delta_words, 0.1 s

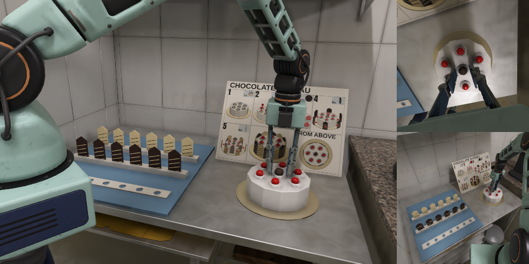R 231 355 739, 1 100 0, 96 0 -30, 38. Base. Camera 1251, 1 33 94, 100 -2 0

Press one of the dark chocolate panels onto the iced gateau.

R left 17 up 33 away 6 cw 6 B500500500
